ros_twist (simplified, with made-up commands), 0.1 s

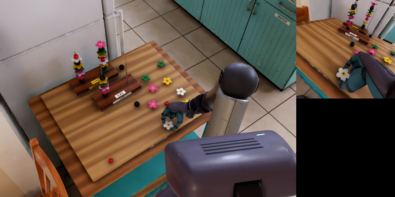R 395 -147 32, -6 37 -93, 97 25 4, 24, tips 15 19 124, 16 71 126, 7 44 72, -10 40 64, -21 40 58. Base. Camera -91 335 1141, 47 -35 -81, -58 -82 2

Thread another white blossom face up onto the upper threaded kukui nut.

twist: {linear: {x: 0.025, y: 0.012, z: 0.042}, angular: {x: 0.00, y: 0.00, z: 0.00}}
gripper: {position: 0.008}
thumb: {thumb_x: 0.000, thumb_y: 0.000, thumb_z: 0.000}
index: {index_x: -0.005, index_y: -0.011, index_z: -0.004}
middle: {middle_x: 0.000, middle_y: 0.000, middle_z: -0.011}
ring: {ring_x: 0.000, ring_y: 0.001, ring_z: -0.018}
little: {little_x: 0.000, little_y: 0.000, little_z: 0.000}
cmd_vel: {linear: {x: 0.000, y: 0.000}, angular: {z: 0.00}}
